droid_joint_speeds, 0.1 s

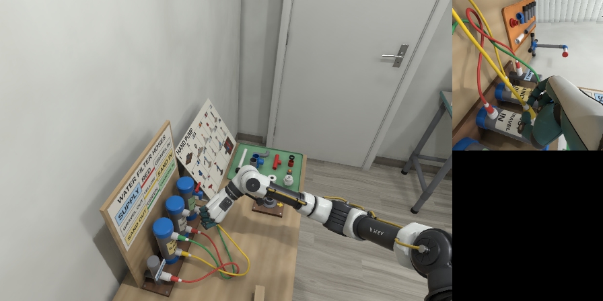R joints 24 43 89 78 -66 -103, 587 -401 166, 74 -10 -67, 11 99 -2, 2, tips 19 35 106, 19 59 108, 7 46 63, -10 43 56, -22 42 51. Torso joints 341. Base. Camera 402 152 1001, 13 -73 -67, -98 -17 -1

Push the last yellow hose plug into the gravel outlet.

[0.04, -0.05, -0.12, 0.05, 0.06, -0.19, 1.00, -0.012, -0.055, 0.035, -0.010, 0.040, 0.030, 0.000, 0.000, -0.011, 0.000, 0.000, 0.000, 0.000, 0.000, 0.000, 0.000, 0.000, 0.000, 0.00]
